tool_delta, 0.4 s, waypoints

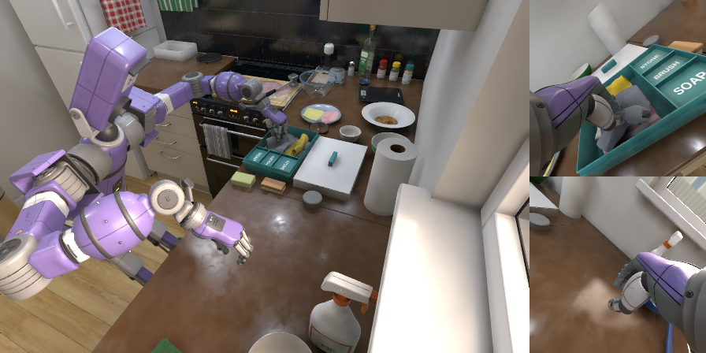R -104 621 432, 9 100 -2, 98 -9 -20, 28, tips 15 25 124, 21 69 125, 4 69 125, -13 69 121. L 23 699 1031, 9 99 -6, -84 11 53, 0, tips 15 -38 124, 22 -50 126, 5 -48 126, -12 -47 121. Base. Camera 754, -3 66 75, 100 5 0

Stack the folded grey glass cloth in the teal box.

R500500500500500500501t500499500i500500500m500501500r500500500 L499496503497500502500t505461479i495525487m500513492r500500500 B500500500
